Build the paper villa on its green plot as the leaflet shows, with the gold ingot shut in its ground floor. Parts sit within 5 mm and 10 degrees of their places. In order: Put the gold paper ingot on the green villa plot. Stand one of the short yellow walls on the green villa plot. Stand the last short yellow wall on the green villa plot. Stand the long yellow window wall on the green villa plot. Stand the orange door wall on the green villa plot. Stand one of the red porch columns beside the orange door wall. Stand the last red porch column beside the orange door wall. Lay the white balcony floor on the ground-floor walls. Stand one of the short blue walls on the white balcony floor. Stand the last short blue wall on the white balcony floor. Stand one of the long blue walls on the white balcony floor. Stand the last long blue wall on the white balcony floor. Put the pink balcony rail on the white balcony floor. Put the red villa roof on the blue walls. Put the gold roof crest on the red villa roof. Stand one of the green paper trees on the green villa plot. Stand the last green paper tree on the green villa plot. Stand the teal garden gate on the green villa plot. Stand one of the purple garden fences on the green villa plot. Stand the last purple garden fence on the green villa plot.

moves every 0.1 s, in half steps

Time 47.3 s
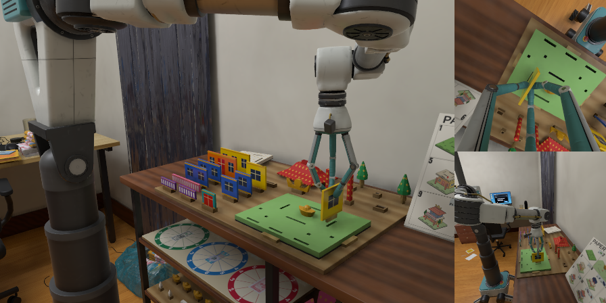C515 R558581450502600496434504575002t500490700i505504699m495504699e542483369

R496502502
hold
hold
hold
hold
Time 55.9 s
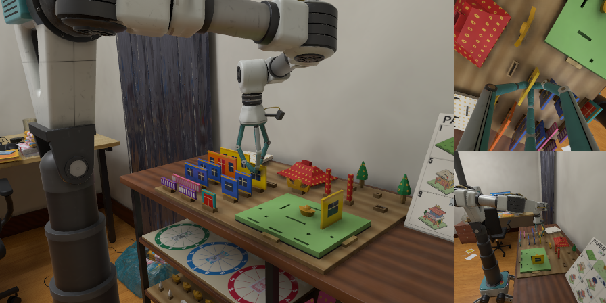C515 R519587518503600503424504435002t500489699i504504699m495504699e538491432

hold
hold
R496482500
R498466498500502500500e504476496
R500448490500514500500e508468488
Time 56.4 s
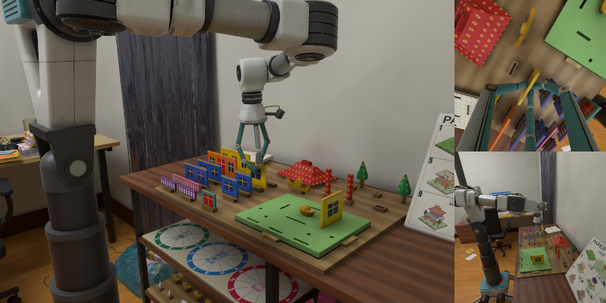C515 R519585518503600503424504435002t500489699i504504699m495504699e538490432

R507440478498530500500
R513448458498550500500i492494496
R522458441498564502500
R526470427500574502500
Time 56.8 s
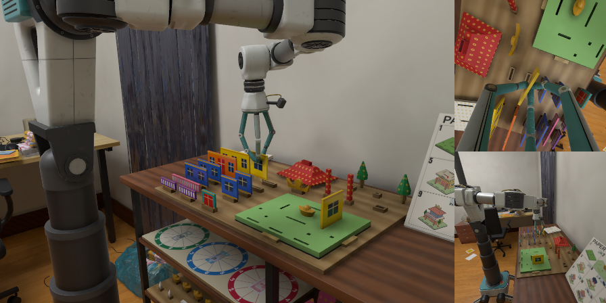C515 R521576512504600502411504455002t500489699i505504699m495504699e541484427

R528474423500578502500
R528474423500578500500
R530474423498578500500
R528474423498578500500
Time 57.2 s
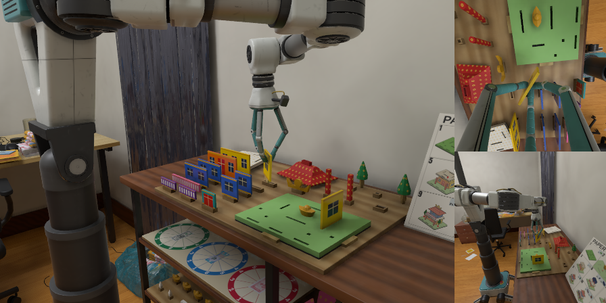C515 R526573499503600501400503497003t500489699i505504699m495504699e544483414

R528476423498578500500
R528480423498578500500m510494496
R528488425498578500500e506492426
R524504433500574500500e504496432
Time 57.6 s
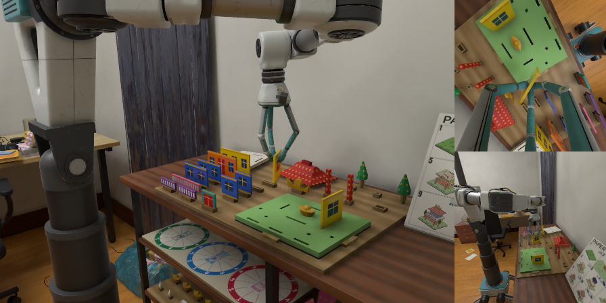C515 R531569486503600499409503541002t500489699i505504699m496504699e546481401

R519522444500568498500
R513542460498556498500
R509550474498544500500
R502548486498530500500
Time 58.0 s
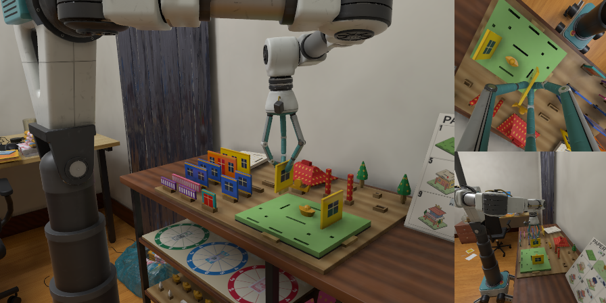C515 R534575478503600498428504570002t500489699i505504699m496504699e546483395

R498538494500520500500
R498524498500512498500
R496514500
R498506502
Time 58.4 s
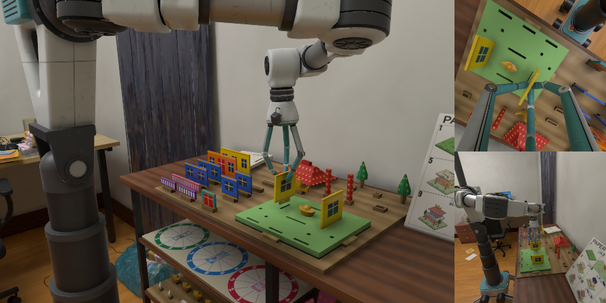C515 R535580477503600497435504576002t500489699i505504699m496504699e546485395

R498504502i492495497m509493496
hold
hold
Ri491494496
